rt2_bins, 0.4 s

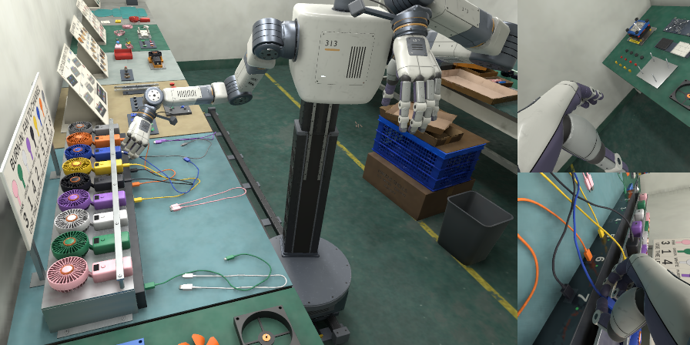R 88 -690 80, 18 -59 -79, 96 29 0, 0, tips 18 35 107, 19 51 108, 7 44 74, -10 40 66, -21 39 59. L 607 -15 498, 0 0 -100, -100 0 0, 96, tips 15 12 123, 21 -106 124, 4 -106 125, -13 -107 122, -28 -104 102. Base. Camera 1285 -321 791, -84 6 -54, 4 100 5

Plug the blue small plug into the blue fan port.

0 126 128 133 163 138 129 254 128 136 125 129 125 126 128 128 126 128 128 126 128 128 125 128 128 128 128 128 128 0 128 128 128 128 128 128 128 128 128 128 128 128 128 128 128 128 128 128
